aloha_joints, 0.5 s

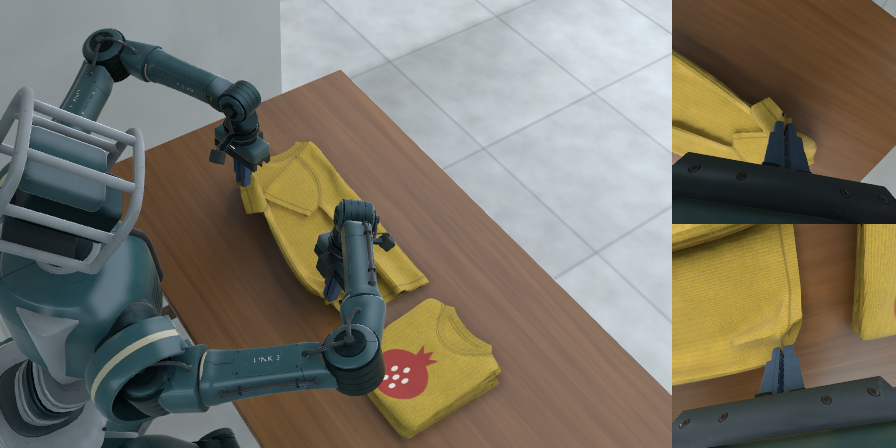R joints 105 36 -104 96 111 -89 60, 438 -151 870, -20 0 -98, -4 -100 0, 3. L joints 110 41 -97 106 -72 91 -101, 422 152 927, -4 -1 -100, -25 97 0, 4. Torso joints 267. Base. Camera -72 -831 2132, 38 50 -78, 83 -56 4
[1.914, 0.714, -1.701, 1.856, -1.257, 1.597, -1.762, 0.03, 1.829, 0.626, -1.820, 1.676, 1.942, -1.560, 1.046, 0.03, 0.267, 0.000, 0.000, 0.000]

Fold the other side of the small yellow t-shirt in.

[1.869, 0.586, -1.676, 1.542, -1.248, 1.678, -2.084, 0.03, 1.783, 0.530, -1.804, 1.424, 2.025, -1.678, 0.907, 0.04, 0.267, 0.000, 0.000, 0.000]
